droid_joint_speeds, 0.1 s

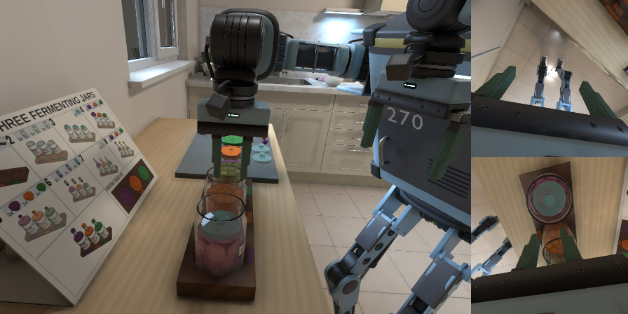R joints 116 8 -87 67 91 -94 -7, 572 -20 186, 1 0 -100, 92 -40 1, 36. L joints 132 35 -90 129 -71 88 -86, 336 107 244, 0 0 -100, 0 -100 0, 110. Torso joints 439. Base. Camera 725 355 396, -36 -84 -41, -93 37 5

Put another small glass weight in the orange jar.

[-0.03, 0.76, 0.08, 1.13, 0.04, -0.07, 0.38, 0.68, 0.00, 0.01, 0.00, 0.00, 0.00, 0.00, -0.01, 0.00, 0.000, 0.000, 0.000, 0.00]
